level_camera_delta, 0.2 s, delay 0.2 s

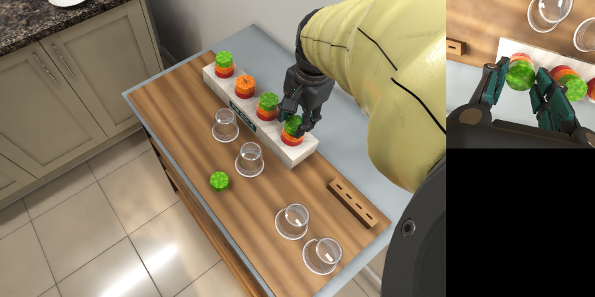R 154 548 383, 1 100 0, -58 1 81, 45. Camera 1566, -3 87 49, 100 3 0

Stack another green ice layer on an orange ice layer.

R500506500500497499494
